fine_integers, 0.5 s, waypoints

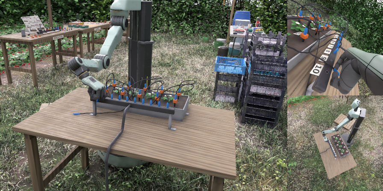R 500 520 881, -3 4 -100, -59 81 5, 0, tips 22 41 128, 25 66 130, 8 55 75, -14 52 67. Base. Camera 1044 1854 1507, -51 -77 -38, -84 54 3
50002,52033,88130,9614,-29702,-759,19,2185,4092,12814,2477,6574,13043,830,5467,7515,-1382,5223,6722,0,0,0

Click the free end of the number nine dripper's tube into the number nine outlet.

49925,51986,87425,9604,-29707,-755,17,2596,6334,11620,2928,4516,11638,830,5367,7715,-1382,5123,6872,9,0,-5
